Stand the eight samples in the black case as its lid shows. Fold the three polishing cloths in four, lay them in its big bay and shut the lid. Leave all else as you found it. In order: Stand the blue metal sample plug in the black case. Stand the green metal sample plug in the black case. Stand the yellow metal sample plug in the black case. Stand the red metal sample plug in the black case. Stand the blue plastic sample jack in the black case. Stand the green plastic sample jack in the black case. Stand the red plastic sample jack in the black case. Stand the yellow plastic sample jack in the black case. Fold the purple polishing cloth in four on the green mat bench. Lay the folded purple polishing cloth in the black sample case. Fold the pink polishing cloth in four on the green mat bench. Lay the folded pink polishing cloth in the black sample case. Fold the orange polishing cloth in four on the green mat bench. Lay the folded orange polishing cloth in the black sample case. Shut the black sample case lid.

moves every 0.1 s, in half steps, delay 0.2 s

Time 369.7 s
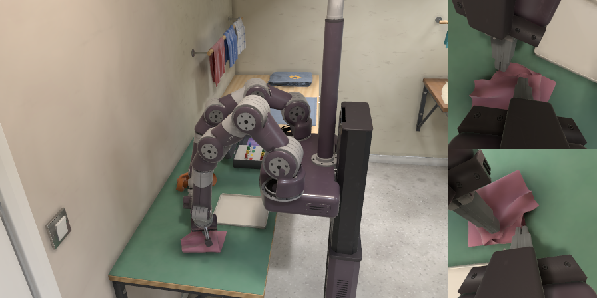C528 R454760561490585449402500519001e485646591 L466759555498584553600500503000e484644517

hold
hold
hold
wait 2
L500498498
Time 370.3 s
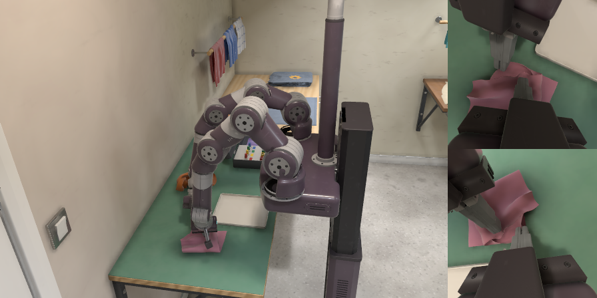C528 R454760561490585449402501519001e485646591 L466760555498584554600501503000e484645517

hold
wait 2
L508502503500502500500
L513502505500504500500
L519502506500506500500
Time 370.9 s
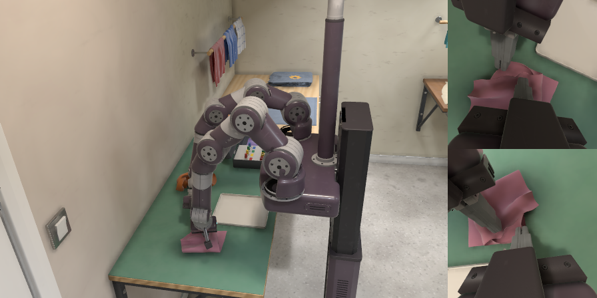C528 R454760561490585449402501519001e485646591 L467760555498584554600501503000e484645517

L523500505500508502500
L525498505500510502500
L525498507500510500500
L521500506500508500500
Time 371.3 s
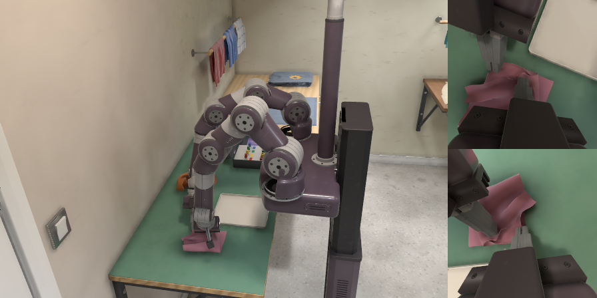C528 R454760561490585449402501519001e485646591 L471761556500584554600501497000e486645518

L515500504500506500500
hold
hold
hold
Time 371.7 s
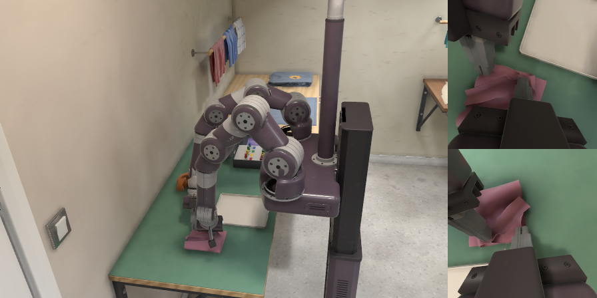C528 R454760561490585449402501519001e485646591 L473761557503584553600501493000e487645519

L512500501498504500500
L522500499498506500500
L532500498498508500500
L538500498498510500500
L534500498498510500500
